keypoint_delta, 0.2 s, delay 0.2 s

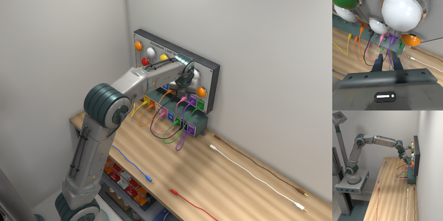R 86 722 875, 11 93 35, 96 0 -28, 27. Base. Camera 960, 1 68 74, 100 -1 0

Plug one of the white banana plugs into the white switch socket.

R604509452462509455464510497 B500500500
